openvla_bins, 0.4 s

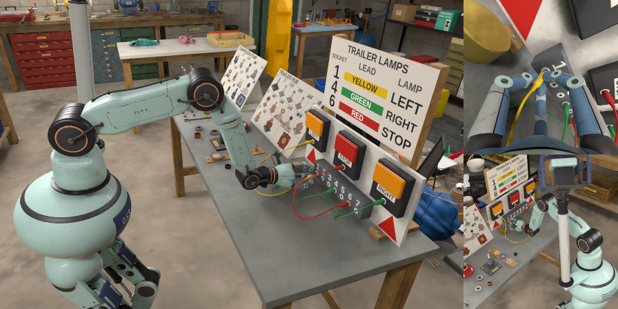R 288 77 1233, 93 2 37, 37 -3 -93, 11, tips 0 -14 146, 11 6 145, -11 7 146. Base. Camera 1545, 1 -87 -50

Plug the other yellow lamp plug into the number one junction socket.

129 125 126 132 132 121 0 128 128 128 128 129 129 128 128 128 128 128 128
